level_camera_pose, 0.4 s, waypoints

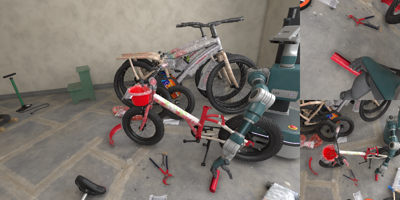R 373 854 704, 30 92 -24, -79 38 48, 76, tips 15 1 125, 21 92 126, 4 92 126, -12 93 122, -28 93 108. Camera 918, -4 40 92, 100 9 0
R593714426530592476421538548076t500500500i500500500m500500500r500500500l500500500

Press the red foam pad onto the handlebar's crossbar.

R590714429527594478420535548077i500501500m500501500l500501500
